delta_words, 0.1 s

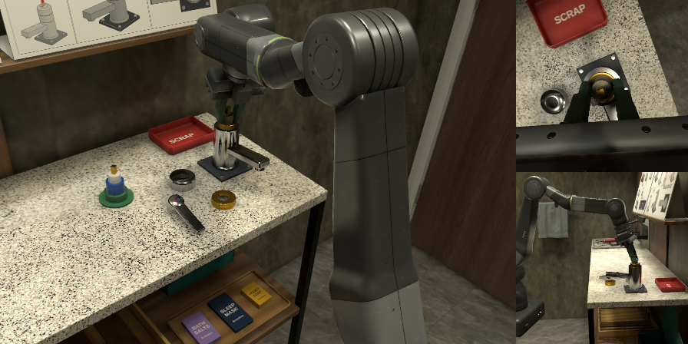R -23 518 972, -14 94 31, 92 0 40, 27. Base. Camera 1471, 4 56 83, 100 -8 0

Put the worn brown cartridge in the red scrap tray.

R right 0 tipaway 0 close 27 B500500500
